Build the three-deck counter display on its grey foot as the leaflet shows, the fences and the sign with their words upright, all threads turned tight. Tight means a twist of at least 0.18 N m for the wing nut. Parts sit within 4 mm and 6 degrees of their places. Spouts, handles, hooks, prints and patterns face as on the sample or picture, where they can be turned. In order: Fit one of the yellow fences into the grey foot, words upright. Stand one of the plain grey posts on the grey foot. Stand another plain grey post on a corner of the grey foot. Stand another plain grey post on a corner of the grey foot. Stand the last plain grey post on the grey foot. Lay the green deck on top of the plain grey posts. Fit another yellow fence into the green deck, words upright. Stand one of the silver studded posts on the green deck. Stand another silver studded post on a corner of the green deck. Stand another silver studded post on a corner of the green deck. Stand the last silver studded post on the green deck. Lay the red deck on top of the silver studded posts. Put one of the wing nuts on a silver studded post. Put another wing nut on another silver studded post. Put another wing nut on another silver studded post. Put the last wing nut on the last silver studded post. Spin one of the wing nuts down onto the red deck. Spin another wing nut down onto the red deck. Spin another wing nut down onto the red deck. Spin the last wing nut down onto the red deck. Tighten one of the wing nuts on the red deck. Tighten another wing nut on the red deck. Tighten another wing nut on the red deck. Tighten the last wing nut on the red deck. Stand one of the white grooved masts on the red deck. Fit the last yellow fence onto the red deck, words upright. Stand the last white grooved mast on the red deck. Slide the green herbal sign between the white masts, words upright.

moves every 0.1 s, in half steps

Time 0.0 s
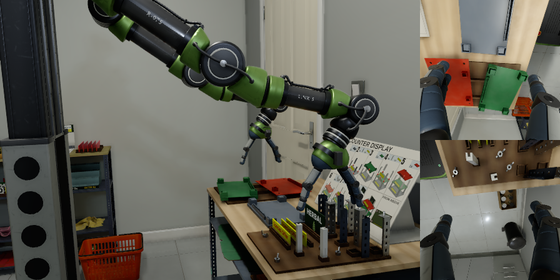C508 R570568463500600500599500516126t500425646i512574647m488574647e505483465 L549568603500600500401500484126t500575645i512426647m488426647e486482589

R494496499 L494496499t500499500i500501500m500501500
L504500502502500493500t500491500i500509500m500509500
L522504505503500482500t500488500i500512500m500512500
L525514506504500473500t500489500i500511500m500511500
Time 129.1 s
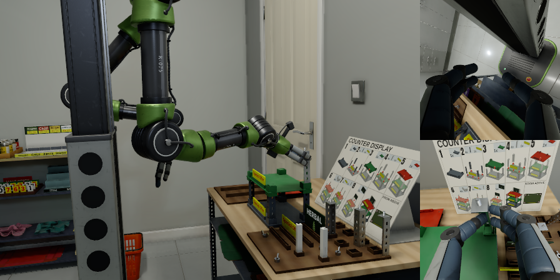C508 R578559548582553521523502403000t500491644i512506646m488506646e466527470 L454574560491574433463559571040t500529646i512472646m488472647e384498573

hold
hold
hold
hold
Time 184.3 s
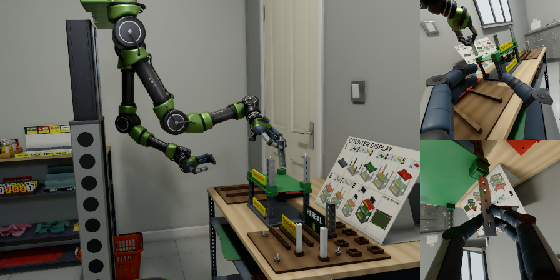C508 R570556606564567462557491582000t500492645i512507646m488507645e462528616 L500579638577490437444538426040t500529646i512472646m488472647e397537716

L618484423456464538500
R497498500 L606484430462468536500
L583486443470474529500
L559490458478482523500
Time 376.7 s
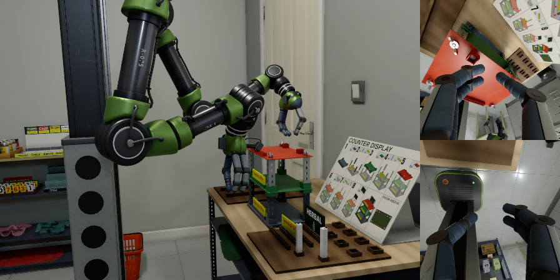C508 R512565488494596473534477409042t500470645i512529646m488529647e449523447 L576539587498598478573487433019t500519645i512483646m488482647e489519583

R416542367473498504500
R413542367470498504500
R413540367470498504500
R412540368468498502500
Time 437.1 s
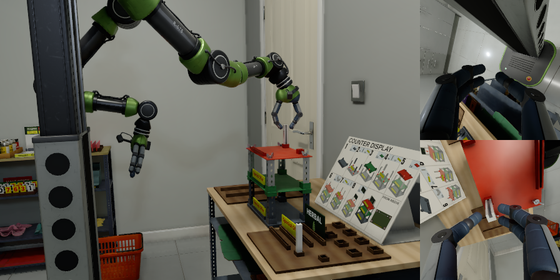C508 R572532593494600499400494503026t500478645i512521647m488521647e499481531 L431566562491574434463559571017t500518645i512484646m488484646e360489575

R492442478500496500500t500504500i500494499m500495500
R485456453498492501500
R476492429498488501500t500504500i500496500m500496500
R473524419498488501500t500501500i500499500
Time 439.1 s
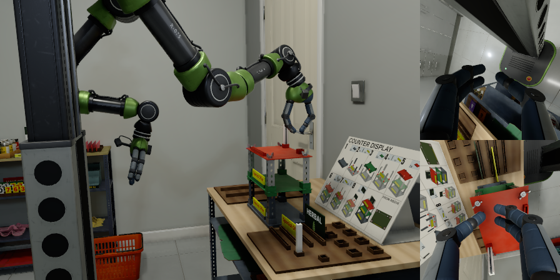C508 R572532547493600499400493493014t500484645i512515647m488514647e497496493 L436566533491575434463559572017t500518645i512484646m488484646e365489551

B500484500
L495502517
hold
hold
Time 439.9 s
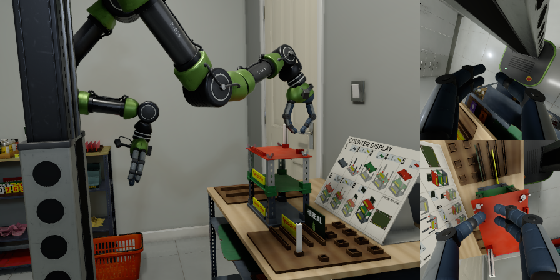C508 R572532547494600498400493493014t500484645i512515647m488514647e497496489 L436566533491574434463559571017t500518645i512484646m488484646e365490547

hold
hold
hold
hold
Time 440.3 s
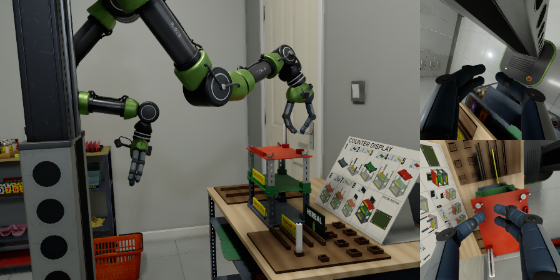C508 R572532548494600498400494493014t500484645i512515647m488514647e498496489 L436566533491574433462559571017t500518645i512484646m488484646e366490546

hold
R496514483500498500500
R493534469
R488566450498496501500
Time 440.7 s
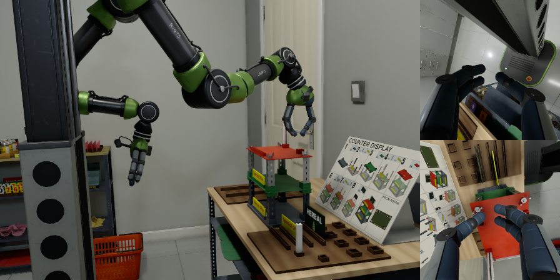C508 R572535545494600498401493492014t500484645i512515647m488514647e497497488 L436566533491574434463559571017t500518645i512484646m488484646e365490546

R484592436497494503500
R478614422498490501500
R475626418500490500500
R472632415502490499500
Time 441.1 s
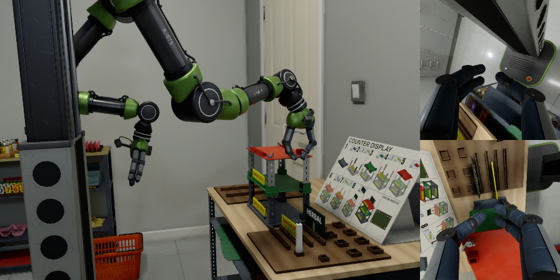C508 R569555533493600496401492487014t500484645i512515647m488514647e490505479 L436566533491574434462559571017t500518645i512484646m488484646e366490546

R470634419503490497500
R470638421503492497500
R469640430505492496500
R475634443505494496500
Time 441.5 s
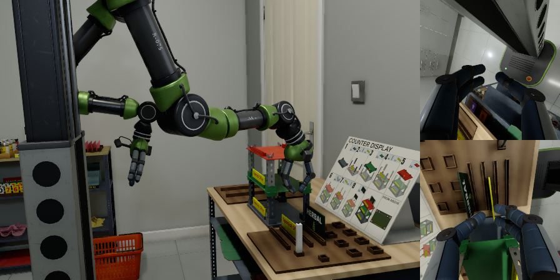C508 R564578520494600498402494482014t500484645i512515647m488514647e482512468 L436566533491574434463559571017t500518645i512484646m488484646e366490546

R480624459
R488600476503498497500
R494574489
R497542497
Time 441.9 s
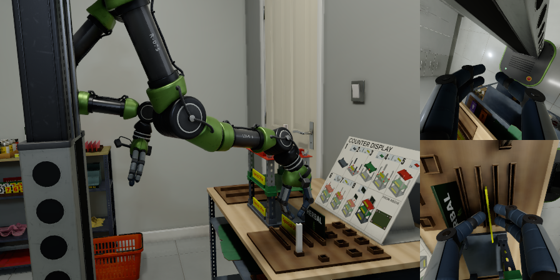C508 R562595516495600499402495481014t500484645i512515647m488514647e480513466 L436566533491574434463559571017t500518645i512484646m488484646e365490546

hold
R499504498
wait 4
R500500500
hold
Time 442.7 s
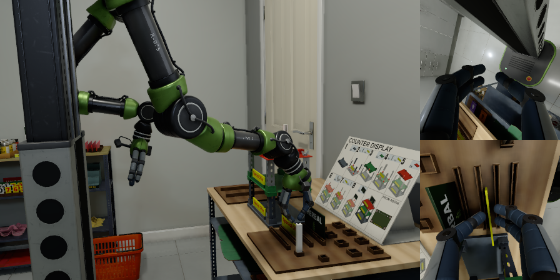C508 R562596516495600499402495481014t500484645i512515647m488514647e480513466 L436566533491574434463559571017t500518645i512484646m488484646e365490546

hold
R500498500
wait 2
R498508501500498500500
R500518503498496501500
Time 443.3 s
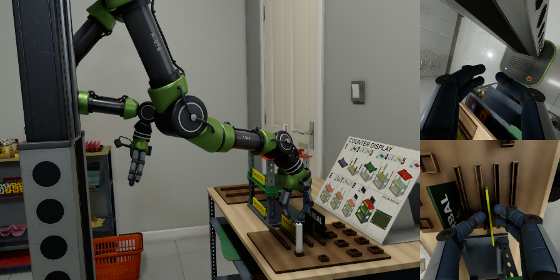C508 R562596516495600499402495481014t500484645i512515647m488514647e481512466 L436566533491574434463559571017t500518645i512484646m488484646e366490546

R498526501
R500530500t500504500i500496500m500496500
R499532498i500495500m500495500
R499530498t500505500i500495500m500495500
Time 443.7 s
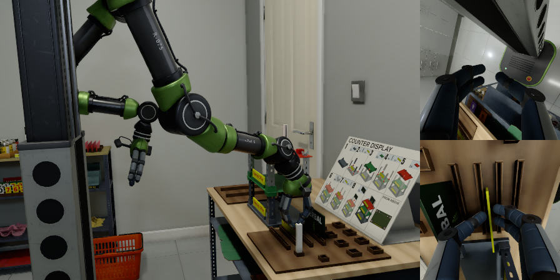C508 R562601517495600498402495479009t500487645i512512647m488512647e483511468 L436566533491574434463559571017t500518645i512484646m488484646e365490546

R499520498t500505500i500495500m500494500
Rt500505500i500495500m500494500
Rt500505500i500495500
Rt500502499i500498499m500498499
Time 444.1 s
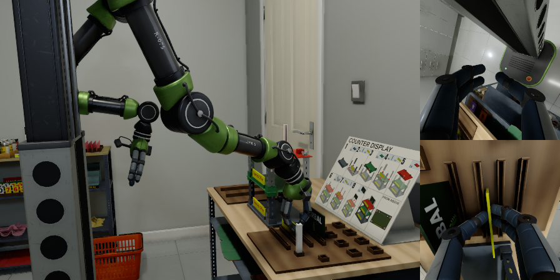C508 R562604517495600499402495479001t500490646i512508647m488508648e484511469 L436566533491574434463559571017t500518645i512484646m488484646e365490546

Rt500505497i500496497m500495497
Rt500509495i500493496m500492496
hold
Rt500509496
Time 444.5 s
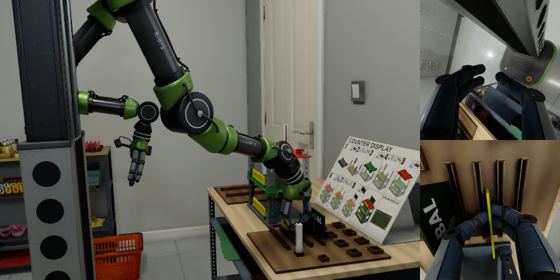C508 R562604517495600498402495479000t500491645i512508646m488508647e484511469 L436566533491574434462559571017t500518645i512484646m488484646e365490546

R499490498
R499472498
R500446497500502500500
R502424490500504500500
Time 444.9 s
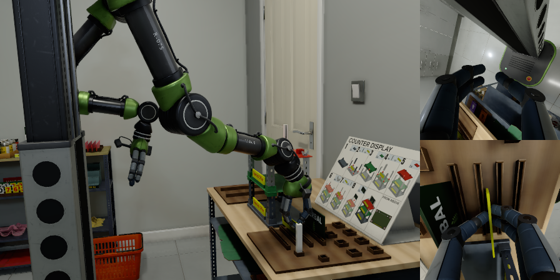C508 R562600517495600498402495479000t500491645i512508646m488508647e482511468 L436566533491574434462559571017t500518645i512484646m488484646e366490546

R506400479498510501500
R508378468497516503500
R510358468497520503500
R507348471500524503500
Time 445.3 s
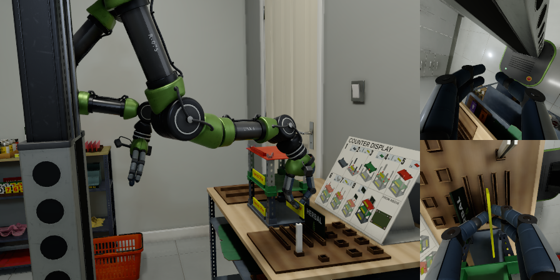C508 R564581512494600498401494487000t500491645i512508646m488508647e478514464 L436566533491574434463559571017t500518645i512484646m488484646e366490546

R505342483504524502500
R499340496507524502500
R491346518507520502500
R481356546
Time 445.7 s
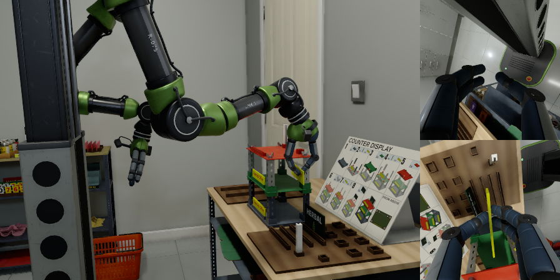C508 R564555511493600502400493500000t500491645i512508646m488508647e479513464 L436566533491574434462559571017t500518645i512484646m488484646e366490546

R469376579501504502500
R459402608498496501500
R449428628497488500500
R445446639496484498500
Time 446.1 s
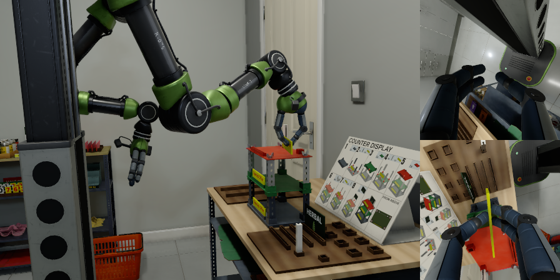C508 R558537527493600502400493500000t500491645i512508646m488508647e483510473 L436566533491574434462559571017t500518645i512484646m488484646e366490546

R441462643496480498500
R439474644497480500500
R440492636499482498500
R445512624502484499500
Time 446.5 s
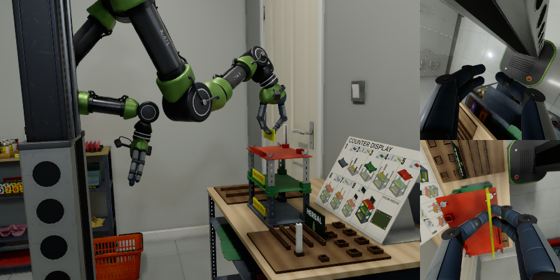C508 R549532552494600499401494489000t500491645i512508646m488508647e484504486 L436566533491574434463559571017t500518645i512484646m488484646e366490546

R457530594502488499500
R473542555
R486540521
R497526503
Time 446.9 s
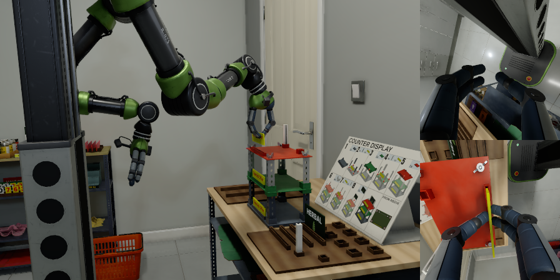C508 R543538564495600498402494484000t500491645i512508646m488508647e483502492 L436566533491574434462559571017t500518645i512484646m488484646e365490546

Rm500491496
hold
hold
hold
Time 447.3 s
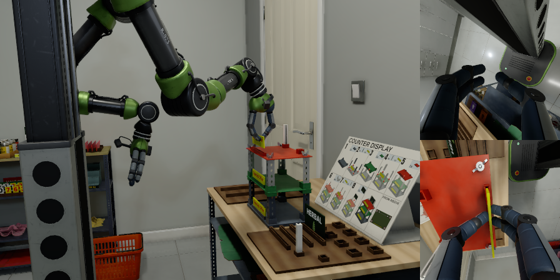C508 R543540564495600499402494483000t500491645i512508646m488507647e483502492 L436566533491574434463559571017t500518645i512484646m488484646e365490546

hold
R497504497503498500500
R499508496504498502500
R499512496505498503500
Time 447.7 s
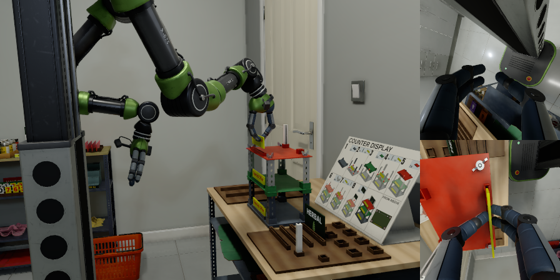C508 R543540564494600500402494483000t500491645i512508646m488507647e482502491 L436566533491574434463559571017t500518645i512484646m488484646e365490546

R499512496504498505500
R499512496
R500512497
R499512498
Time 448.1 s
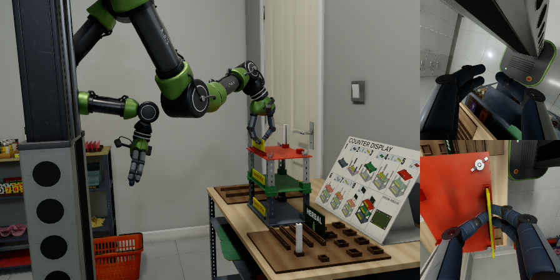C508 R543543564492600501402493482000t500491645i512508646m488507647e483503490 L436566533491574434463559571017t500518645i512484646m488484646e365490546

R499512498
R499512498
R499512498
R499512498
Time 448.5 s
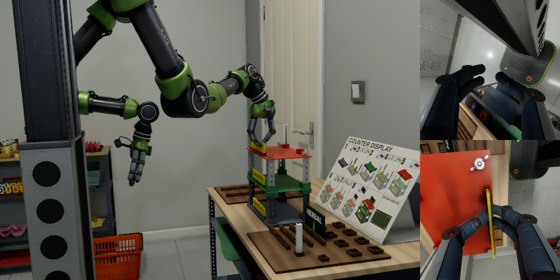C508 R543545564492600501402492482000t500491645i512508646m488507647e482503490 L436566533491574434463559571017t500518645i512484646m488484646e366490546

R499512498
R499508498
R499498498
hold
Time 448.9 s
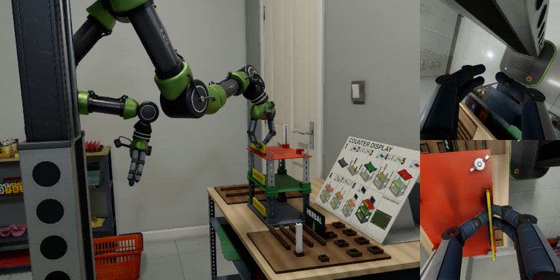C508 R543546564492600501402493482000t500491645i512508646m488507646e482503490 L436566533491574434463559571017t500518645i512484646m488484646e366490546

hold
hold
hold
hold
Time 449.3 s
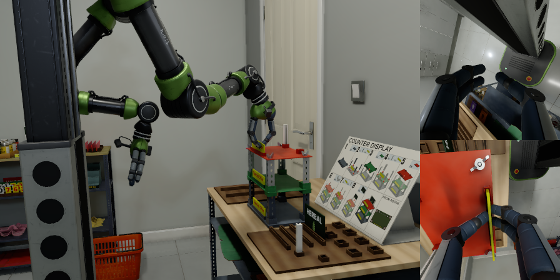C508 R543546564492600501402492482000t500491645i512508646m488507646e482503490 L436566533491574434463559571017t500518645i512484646m488484646e366490546

hold
R497498500497500500500
R497496500493500498500
R497496503490498498500
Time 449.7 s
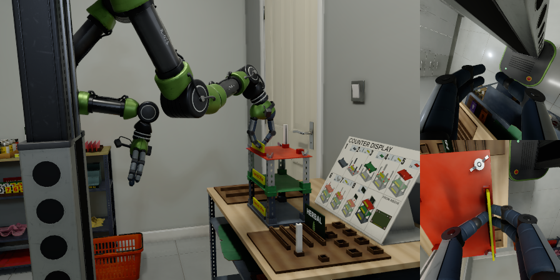C508 R543546564492600500402492482000t500491645i512508646m488507646e482503490 L436566533491574434463559571017t500518645i512484646m488484646e365490546

R498496501487498497500
R498500501
R497504500494500499500
R497506500
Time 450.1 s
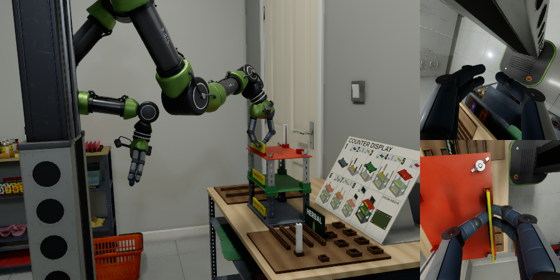C508 R543546564493600494402493481000t500491645i512508646m488507646e483501493 L436566533491574434463559571017t500518645i512484646m488484646e366490546

R497508500
R497506500
hold
R499498498
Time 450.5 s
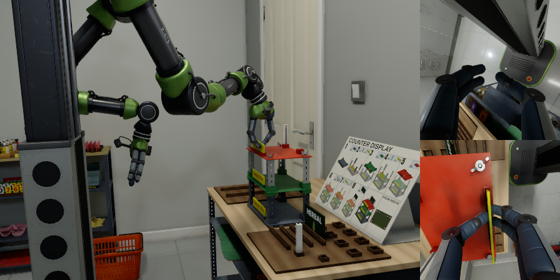C508 R543546564494600494402493482000t500491645i512508646m488507646e483501493 L436566533491574434463559571017t500518645i512484646m488484646e366490546

hold
hold
hold
hold
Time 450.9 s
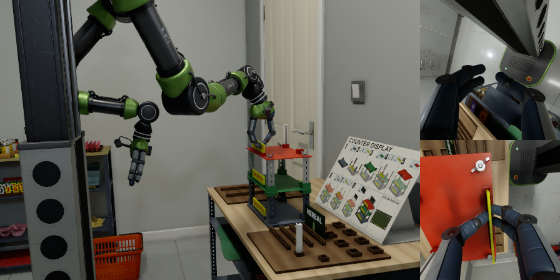C508 R543546564493600494402492481000t500491645i512508646m488507646e483501493 L436566533491574434463559571017t500518645i512484646m488484646e366490546

R497500500
R497498500
R497486500
R497476500
R499476498
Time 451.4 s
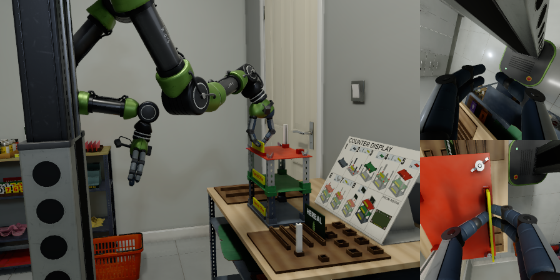C508 R543544565493600494402492482000t500491645i512508646m488507646e483501493 L436566533491574434463559571017t500518645i512484646m488484646e365490546

hold
hold
hold
hold
hold
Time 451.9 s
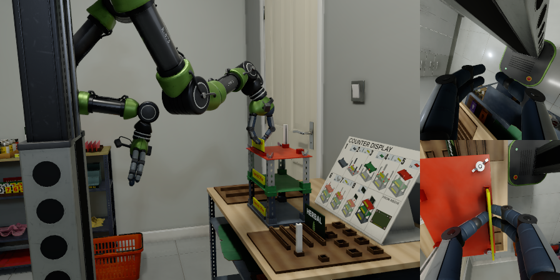C508 R543543564493600494402492482000t500491645i512508646m488507646e483501493 L436566533491574434463559571017t500518645i512484646m488484646e365490546

hold
R497498497
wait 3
L519496505502506499500
L544494513503512495500
L583490526505522491500
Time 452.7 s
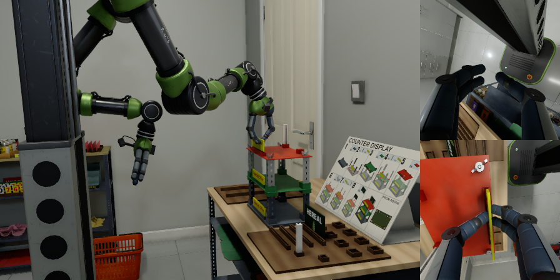C508 R543543564493600494402492482000t500491645i512508646m488507646e483501493 L440566535490575435466559573017t500518645i512484646m488484646e368492546

L611486536507528489500
L636480544508532488500
L647476548510530487500
L651472553509526485500
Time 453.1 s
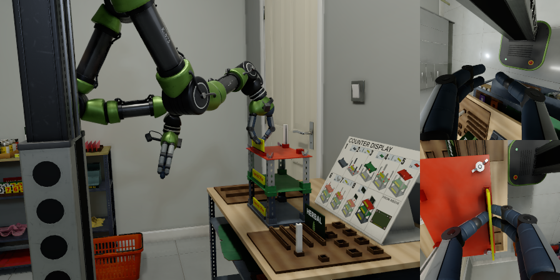C508 R543543564493600494402492482000t500491645i512508646m488507646e483501493 L462563542484579440484557580017t500518645i512484646m488484646e386506549

L647468558507518484500
L642462568502504480500
Rt500507497i500492497 L634456577498490476500
L623452589490474472500
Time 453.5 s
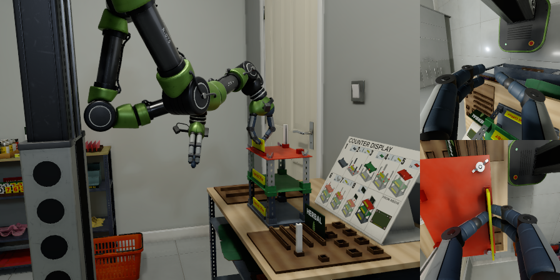C508 R543543564493600494402492482000t500491645i512508646m488507646e483501493 L487556554492580441492558581017t500518645i512484646m488484646e408515549

L613446596483462470500
L604442604478452466500
L599438607475446466500
L595436611474444464500
